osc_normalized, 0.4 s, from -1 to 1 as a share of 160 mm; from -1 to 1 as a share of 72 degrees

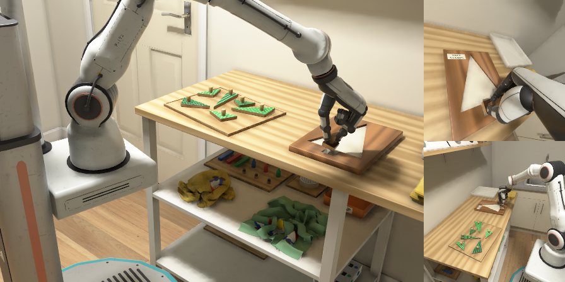R 618 -354 71, -5 13 -99, 83 -55 -12, 1, tips 21 51 176, 22 82 178, 9 64 89, -14 60 80, -31 59 73. Camera -398 -1090 639, 55 71 -44, 79 -61 1

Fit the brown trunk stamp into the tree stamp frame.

[-0.002, -0.001, -0.027, 0.000, 0.000, 0.000, 1.00, 0.000, 0.000, 0.000, 0.000, 0.000, 0.000, 0.000, 0.000, 0.000, 0.000, 0.000, 0.000, 0.000, 0.000, 0.000]
